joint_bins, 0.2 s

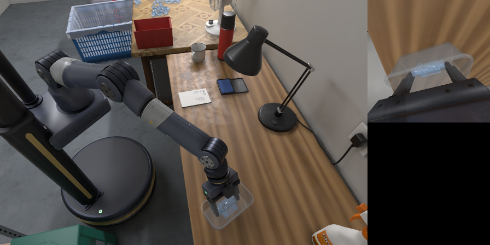R joints 86 81 25 -11 52 27, 84 -755 787, -12 -39 -91, 95 -30 1, 79. Torso joints 470. Camera -181 -812 1520, 49 40 -77, 60 -80 -3

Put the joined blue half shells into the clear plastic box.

128 133 127 127 124 129 162 128
